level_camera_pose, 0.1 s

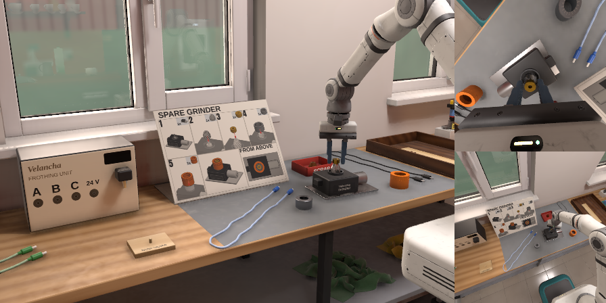R 337 420 1381, 0 100 0, -99 0 15, 30. Base. Camera 525, 0 27 96, 100 2 0
R584605595500600500401500515030 B500500500

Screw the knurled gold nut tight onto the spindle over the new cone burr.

R584605595500600500401500516041
